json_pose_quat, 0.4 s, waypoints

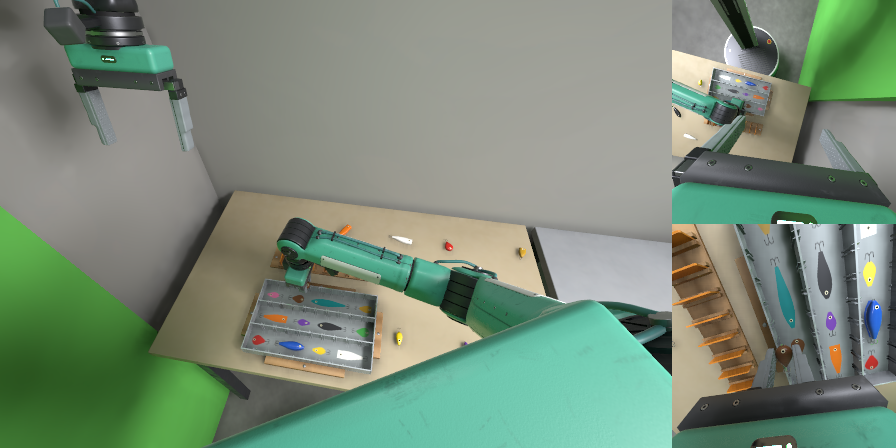R 536 -76 901, 0 -1 -100, -82 57 -1, 25. L 583 116 1380, -24 14 -96, 41 91 2, 110. Base. Head -19 50. Camera 129 -25 1648, 60 -21 -77, -32 -95 0
{"right": {"position": [0.536, -0.076, 0.901], "rotation": [0.001, 0.466, -0.885, 0.005], "gripper": 0.025}, "left": {"position": [0.583, 0.116, 1.380], "rotation": [0.135, -0.205, -0.969, -0.041], "gripper": 0.110}, "base": [0.000, 0.000, 0.000], "head": [-0.330, 0.880]}

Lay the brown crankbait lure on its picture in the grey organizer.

{"right": {"position": [0.524, -0.050, 0.876], "rotation": [0.001, 0.515, -0.857, 0.003], "gripper": 0.023}}
